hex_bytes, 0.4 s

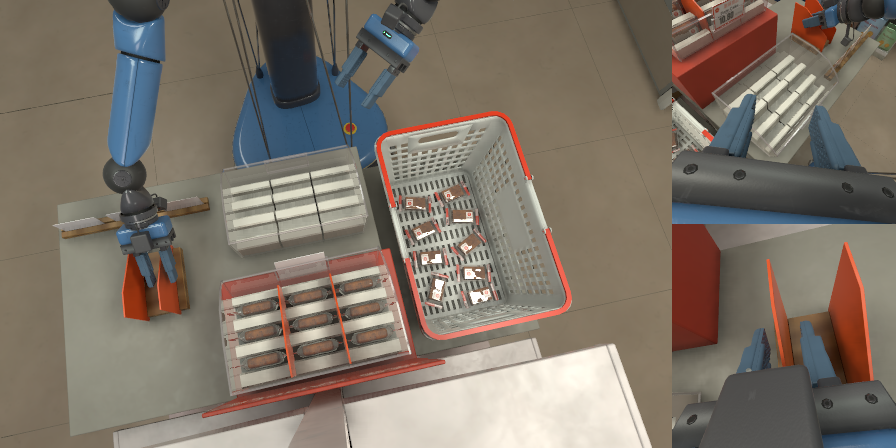R -360 954 149, 17 60 -78, -98 1 -21, 34. L 35 749 458, -57 54 -62, -71 6 70, 56. Base. Camera 1210, 0 96 27, 100 0 0

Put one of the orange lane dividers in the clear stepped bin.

800800800800800800FFD800800800800800800677800800800
